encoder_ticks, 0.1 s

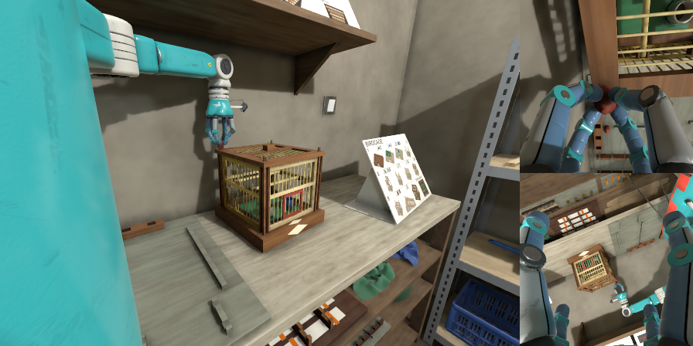R joints 62 63 -20 109 124 -97 -49, 368 -203 435, -15 62 -77, -39 68 62, 126, tips 0 -73 123, 72 0 123, 0 72 123, -72 0 123. L joints 51 89 -48 58 -86 93 -63, 406 690 270, 0 1 -100, 70 -72 -1, 15, tips 0 12 122, 14 0 122, 0 -16 122, -14 0 122. Torso joints 513. Base. Head 55 16. Camera 130 76 354, 55 79 -28, 82 -57 0
2749,2762,1818,3286,3460,948,1496,126,0,-73,123,72,0,123,0,72,123,-72,0,123,2633,3065,1497,2713,1075,3103,1327,15,0,12,122,14,0,122,0,-16,122,-14,0,122,513,0,0,2048,2674,2231

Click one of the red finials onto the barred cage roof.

2752,2759,1816,3284,3459,948,1497,126,0,-73,123,72,0,123,0,72,123,-72,0,123,2619,3060,1495,2713,1078,3087,1326,0,0,-12,105,-22,-3,91,0,23,87,22,-3,91,513,0,0,2048,2674,2231
